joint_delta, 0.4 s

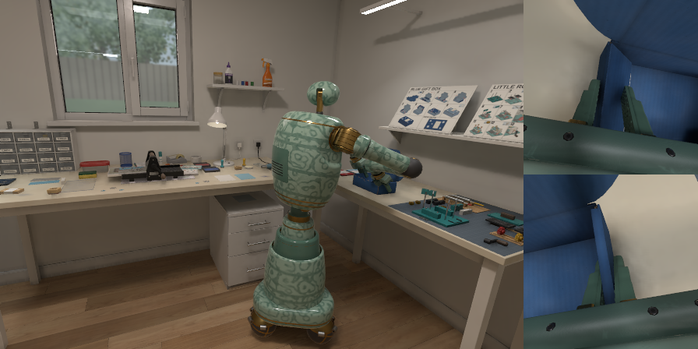R joints 75 33 -94 113 54 -98 120, 527 -115 26, 66 -3 -75, -4 -100 1, 9. L joints 79 34 -87 111 69 -87 104, 532 87 60, 52 -15 -84, -10 -99 11, 29. Torso joints 303. Base. Camera -795 -1231 501, 40 88 -26, 91 -40 4

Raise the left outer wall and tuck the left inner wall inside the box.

R495496495500480501504499 L463460449511357398635496 B500500500
